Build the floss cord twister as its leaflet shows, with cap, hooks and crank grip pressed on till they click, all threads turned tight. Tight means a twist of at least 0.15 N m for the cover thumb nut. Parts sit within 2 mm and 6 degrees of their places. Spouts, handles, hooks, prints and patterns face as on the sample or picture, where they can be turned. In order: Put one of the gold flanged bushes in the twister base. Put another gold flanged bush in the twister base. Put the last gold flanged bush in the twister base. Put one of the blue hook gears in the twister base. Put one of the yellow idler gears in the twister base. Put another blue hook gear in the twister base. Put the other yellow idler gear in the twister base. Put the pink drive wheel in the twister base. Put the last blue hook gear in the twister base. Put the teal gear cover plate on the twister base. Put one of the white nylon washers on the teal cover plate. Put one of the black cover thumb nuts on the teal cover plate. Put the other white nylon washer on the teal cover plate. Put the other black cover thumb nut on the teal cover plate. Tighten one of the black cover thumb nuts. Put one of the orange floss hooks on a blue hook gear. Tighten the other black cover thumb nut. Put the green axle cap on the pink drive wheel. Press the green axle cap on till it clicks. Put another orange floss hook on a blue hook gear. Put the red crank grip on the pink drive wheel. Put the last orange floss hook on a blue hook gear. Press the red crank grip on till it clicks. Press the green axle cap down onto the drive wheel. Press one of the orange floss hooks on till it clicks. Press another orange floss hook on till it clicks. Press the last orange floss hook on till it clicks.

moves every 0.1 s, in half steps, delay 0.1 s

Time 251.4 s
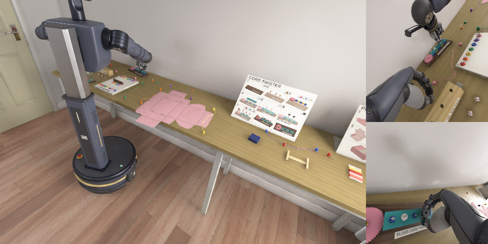C536 R415669686500600501598500522017t514532624i524563624m506563624r490542556l478542551e439617615 L336650680500600500416501446019t515470625i524437625m506436626r491459562l479461557e245593631

R499496497497452501500t500499500i500501500m500501500r500499500
R497494497497410501500t500498500i500502500m500502500r500499500
R500494496500388500500t500496500i500503500m500503500e599478452
R502498494500384500500i500503500
R502498494500384500500m500502500
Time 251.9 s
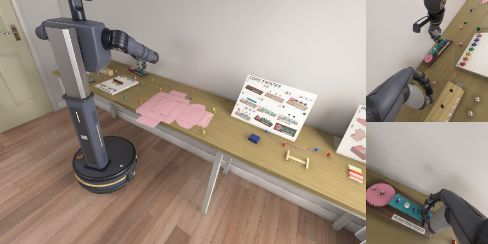C536 R415668685500600499555500583024t514528624i524567625m506567625r490541556l478542551e457613606 L337650680500600500416501446019t515470625i524437625m506436626r491459562l479461557e245593631

R503500497499386502500e572462454
R503500499501398503500
R504498501501410503500m500499499e540450485
R504500501499418502500
R504498501499426502500
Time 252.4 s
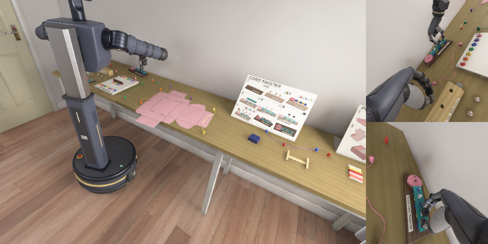C536 R416668685501600499468501595027t514527624i524568625m506568625r490541556l478542551e471602599 L337650680500600500416501446019t515470625i524437625m506436626r491459562l479461557e245593631

R504500501499430502500
R504498501500432500500i500498500
R501500503502430501500
R499502504502428501500t497501499
R497506503500428500500
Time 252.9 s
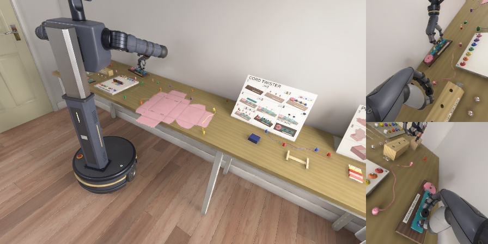C536 R416667685500600500418500558026t516527624i524566625m506568624r490541556l478542551e468602603 L336650680500600500416501446019t515470625i524437625m506436626r491459562l479461557e245593631

R497506503499444502500
R497502501499472502500t499499500i500501500r500500501l500500501
Rt500498501i500502500m500501501r500499502l500498504
Rt501498501m500502501l500499503
Rm500501501r500498506l501498505
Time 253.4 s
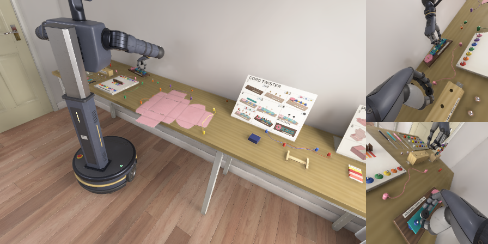C536 R416668685500600500406500535028t514525624i524568625m506568625r490541558l478541554e463604607 L336650680500600500416501446019t515470625i524437625m506436626r491459562l479461557e245593631

Rt501504500i500497500m500496500r500500508l501498506
R500502504t501505500r500500507
R502502505m500495500
Rt500504500i500496500m500496500
R501500498500520500500t500501500i500501500m501500500
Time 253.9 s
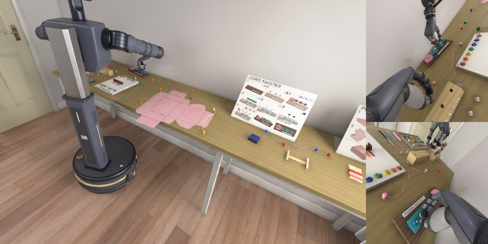C536 R416668686500600500407500536020t515529624i524564625m506564625r490540566l479539560e462604607 L336650680500600500416501446019t515470625i524437625m506436626r491459562l479461557e245593631

R501504496501550498500t500505499i499499500m500499499r500500499l500500499
R504508495501570498500t501512496i499497499m500496498r500500497l501500497
R501506496500574500500t502515495i499493498m499493497
R500504496499572502500i499492498r500500497e521498478
R499504497499570502500i499491498m500491497r500500497l501500497
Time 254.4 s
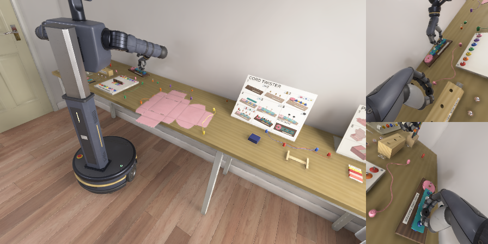C536 R416669686500600500440500580017t515533623i524564625m506564625r490540563l479539557e470602600 L336650680500600500416501446019t515470625i524437625m506436626r491459562l479461557e245593631

R497504497500570500500m500491497
R497502497498576499500r500500497
R497502497498582499500t502513496r500500497l500500498
R496504499500590500500
R496504500500604500500
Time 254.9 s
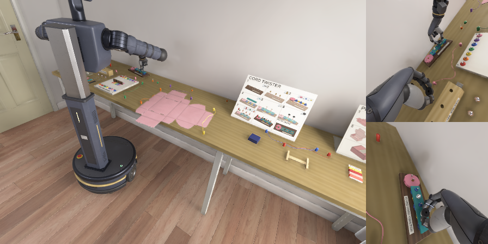C536 R416669685500600500507500600016t515532623i524563625m506563625r490540559l479539553e467608600 L336650680500600500416501446019t515470625i524437625m506436626r491459562l479461557e245593631

R496502500498614499500r500501498l500501499e428538546
R495502502498616499500
R497502503498618499500
R499502504498618499500m500493498r499501499l500501499e394520556
R499502502496596499500
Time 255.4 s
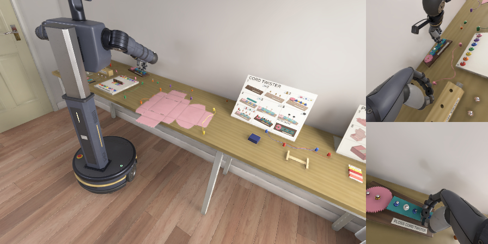C536 R415669686499600501590500544017t515531624i524562625m506562624r490541557l479540552e445617612 L336650680500600500416501446019t515470625i524437625m506436626r491459562l479461557e245593631

R500502500496552499500
Rt503515496r500502499l500501499
hold
hold
R500502500t501508498i499497499m500496499
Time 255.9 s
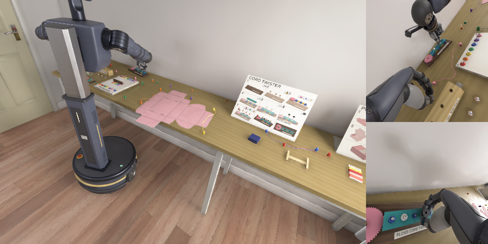C536 R415669686500600500597500523017t515531624i524563625m506562625r490543556l478542551e439617615 L337650680500600500416501446019t515470625i524437625m506436626r491459562l479461557e245593631

R500500500t499501500i500499500m500499500r500499500
R500494500t499499500i500501500m500502500l500499501
R500490500500492500500t500497500i500502500m500503500
R498490499500454500500t500497500i500504500m500504500
R497496497500412500500t500496500i500504500m500504500e582486464
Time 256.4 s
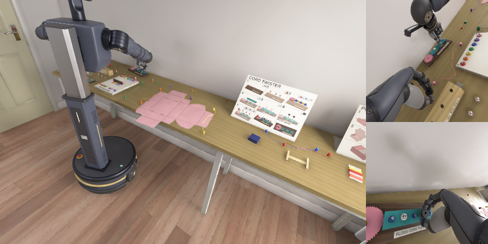C536 R415668687500600500593500536023t515528624i524565625m506566625r490542556l478541552e442616614 L336651680500600500416501446019t515470625i524437625m506436626r491459562l479461557e245593631

R498500493500388500500t500498500
R502500494500384500500
R504500495499384502500t500499500i500501500m500501500r500498503l501500502e589468445
R503500497499386502500t500498500m500501500r500499506l501499505
R503500499501396503500m500501500r500499505
